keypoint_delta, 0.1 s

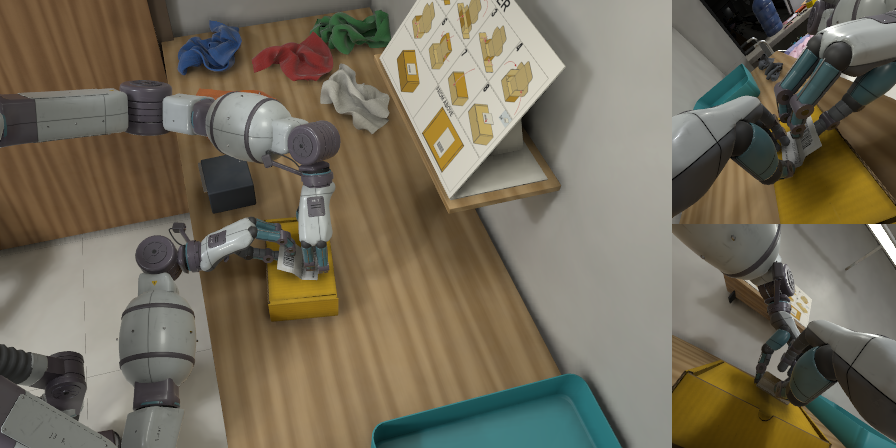R -117 1119 833, 81 57 10, 57 -82 6, 18, tips 21 38 153, 30 77 154, 6 77 154. L -52 1149 841, 0 100 1, -13 0 99, 28, tips 21 -33 154, 30 -81 154, 6 -81 155. Base. Camera 1239, 0 78 63, 100 0 0

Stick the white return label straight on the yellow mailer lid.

R502501493497504501502497501t499500500i500500500m500500500 L500501500501500496500500505t500499500i500500500m500500500 B500500500
